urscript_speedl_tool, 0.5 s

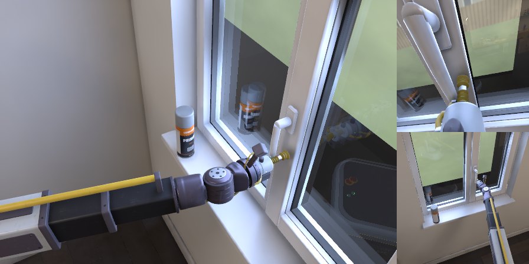R 213 668 641, 87 0 49, 49 0 -87, 40. Camera 1010, 0 68 73, 100 0 0

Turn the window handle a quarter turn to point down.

speedl(in_tool([0.000, 0.056, -0.177, -0.02, 0.00, 0.00]), a=5)
rq_move(0)
